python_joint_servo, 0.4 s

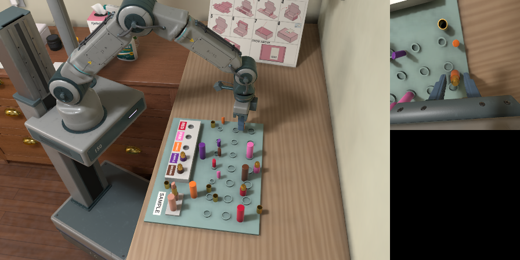R joints -22 42 5 88 -4 50 13, 580 243 40, 0 0 -100, -26 97 0, 36. Torso joints 515. Camera 927 -548 912, -39 57 -72, 86 51 -6
arm.servo_j([-0.376, 0.739, 0.088, 1.537, -0.073, 0.872, 0.231])
arm.gripper.move(0.036)
torso.move(0.515)

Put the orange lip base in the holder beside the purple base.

arm.servo_j([-0.378, 0.743, 0.088, 1.540, -0.073, 0.865, 0.232])
